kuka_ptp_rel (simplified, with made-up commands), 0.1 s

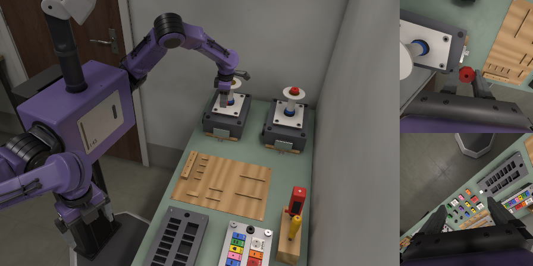R joints 159 79 48 123 64 134 -170, 369 -329 374, 0 0 -100, 29 96 0, 94. L joints 143 -6 -50 117 58 -59 140, 360 491 226, 0 -1 -100, 30 -95 1, 34. Torso joints 781. Base. Camera 814 -606 1092, -35 66 -66, 88 47 1

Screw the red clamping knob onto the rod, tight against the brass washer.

R: PTP_REL {A1 0.03, A2 0.00, A3 0.03, A4 0.06, A5 0.01, A6 0.03, A7 0.05}
L: PTP_REL {A1 -0.39, A2 1.43, A3 -2.18, A4 -1.98, A5 0.17, A6 -2.07, A7 3.41}
L: GRIP(24.4)
